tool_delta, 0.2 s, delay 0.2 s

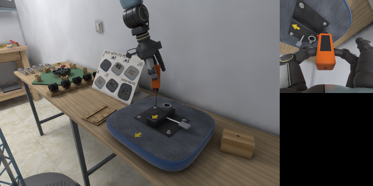R 76 273 768, 33 94 -1, 14 -4 99, 35, tips 0 -33 156, 30 95 176, 0 25 158, -30 95 177. Base. Camera 1288, -1 43 91, 100 2 0

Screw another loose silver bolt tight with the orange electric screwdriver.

R503499508500500500485t500520493i500501500m500470485r500501499 B500500500
